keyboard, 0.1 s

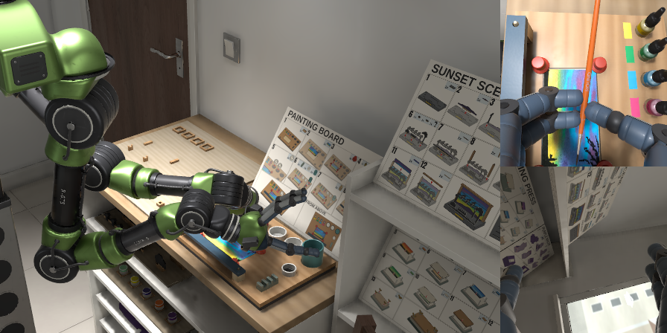R 129 822 1150, 96 -24 -10, -24 -97 2, 126, tips 0 -75 146, 12 74 147, -12 74 147. L -39 1046 1477, -25 85 46, 84 -4 54, 1, tips 0 10 129, 12 -9 130, -12 -9 130. Base. Camera 1952, 1 51 86, 100 -1 0

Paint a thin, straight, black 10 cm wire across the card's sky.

L> f3 x1
